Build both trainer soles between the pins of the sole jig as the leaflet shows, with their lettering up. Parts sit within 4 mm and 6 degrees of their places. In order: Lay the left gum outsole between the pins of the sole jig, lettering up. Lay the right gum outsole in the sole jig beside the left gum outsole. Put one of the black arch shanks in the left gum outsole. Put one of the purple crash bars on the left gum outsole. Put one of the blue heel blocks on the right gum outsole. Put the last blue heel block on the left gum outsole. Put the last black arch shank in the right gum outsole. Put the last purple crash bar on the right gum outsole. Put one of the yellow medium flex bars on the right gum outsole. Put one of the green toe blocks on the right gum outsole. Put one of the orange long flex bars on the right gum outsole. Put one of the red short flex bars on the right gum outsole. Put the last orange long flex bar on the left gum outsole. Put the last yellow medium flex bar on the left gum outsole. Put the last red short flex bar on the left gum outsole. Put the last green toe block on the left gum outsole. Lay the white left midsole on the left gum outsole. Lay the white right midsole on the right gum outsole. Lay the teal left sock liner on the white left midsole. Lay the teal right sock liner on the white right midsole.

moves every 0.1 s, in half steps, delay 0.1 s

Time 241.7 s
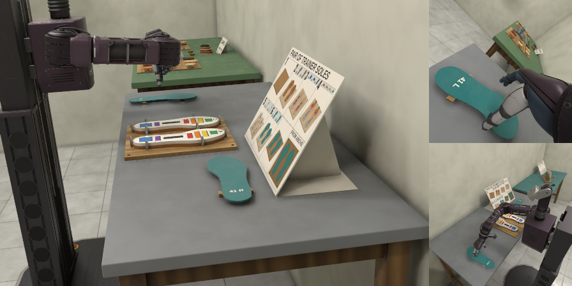C520 R442606724503600500490501600081t512491604i520587605m505587605r491534556l482533550e458563636

hold
hold
hold
hold
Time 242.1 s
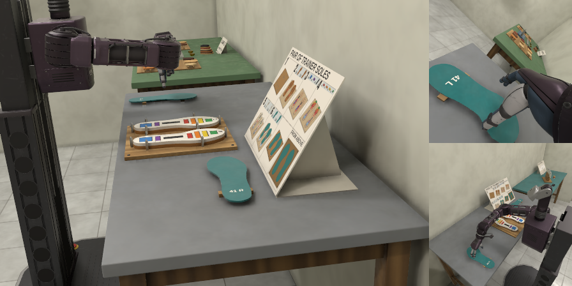C520 R444608726500600500487500599081t512491604i520587605m505587605r491534556l482533550e458565637

hold
R495514503500498500500
R493530505
R491546505
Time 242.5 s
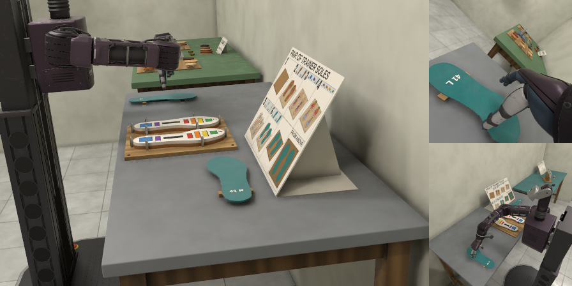C520 R444610726500600500487500599081t512491604i520587605m505587605r491534556l482533550e458566637

R493554505
R495550503
R498536502500498500500
R498520500
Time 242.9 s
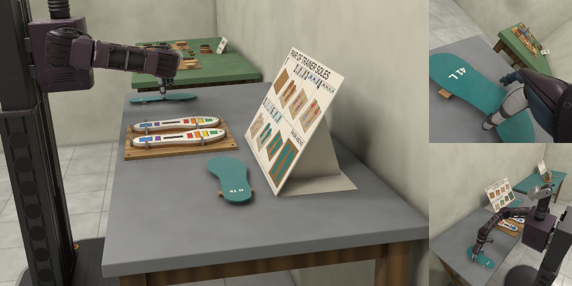C520 R443620727500600500486500599081t512491604i520587605m505587605r491534556l482533550e456572638

hold
hold
Rt500507501i500495501m500495500
Ri500495501
